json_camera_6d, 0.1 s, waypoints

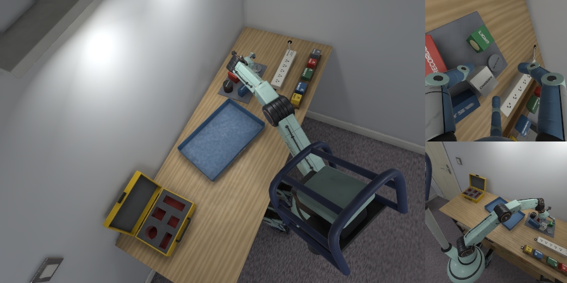R 219 -431 1414, 42 -23 88, 88 -12 -46, 87, tips 0 -52 147, 44 26 147, -44 26 147. Base. Camera 2085, -14 -42 -90
{"arm": {"position": [0.219, -0.431, 1.414], "rotation": [-0.213, -0.965, -0.155, 0.882, -0.121, -0.456], "gripper": 0.087, "thumb": [0.000, -0.052, 0.147], "index": [0.044, 0.026, 0.147], "middle": [-0.044, 0.026, 0.147]}, "base": [0.000, 0.000, 0.000]}

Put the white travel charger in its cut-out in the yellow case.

{"arm": {"position": [0.230, -0.423, 1.441], "rotation": [-0.223, -0.962, -0.155, 0.884, -0.133, -0.448], "gripper": 0.087, "thumb": [0.000, -0.051, 0.147], "index": [0.045, 0.026, 0.147], "middle": [-0.045, 0.026, 0.147]}, "base": [0.000, 0.000, 0.000]}
